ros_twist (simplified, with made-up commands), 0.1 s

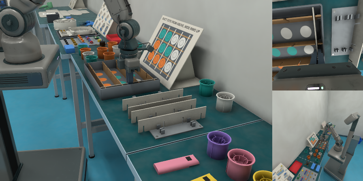R 495 -136 799, 1 -1 -100, 27 -96 1, 2. Base. Camera 423 -1113 1236, 9 90 -43, 99 -10 -1

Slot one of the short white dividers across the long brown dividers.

twist: {linear: {x: 0.000, y: 0.000, z: 0.000}, angular: {x: 0.00, y: 0.00, z: 0.00}}
gripper: {position: 0.013}
cmd_vel: {linear: {x: 0.000, y: 0.000}, angular: {z: 0.00}}
